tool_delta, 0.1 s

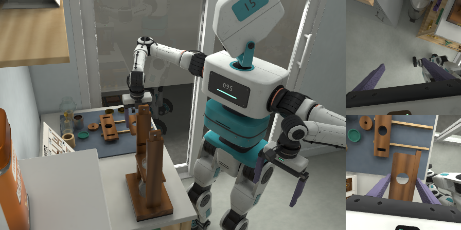R -128 884 1272, -2 100 10, 96 -1 28, 83. L 382 775 755, 0 100 0, -69 0 72, 128. Base. Camera 1042, 3 54 84, 100 -5 0

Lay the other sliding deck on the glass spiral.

R457522474500501498490 L500500501500500500500 B500500500
